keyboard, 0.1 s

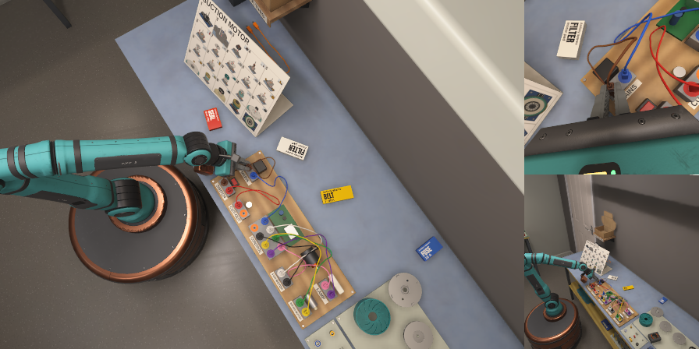R -69 1210 319, 63 78 -3, -4 0 -100, 11. Base. Camera 1268, -1 97 23, 100 1 0

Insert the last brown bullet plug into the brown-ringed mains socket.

> a1 f3 x11
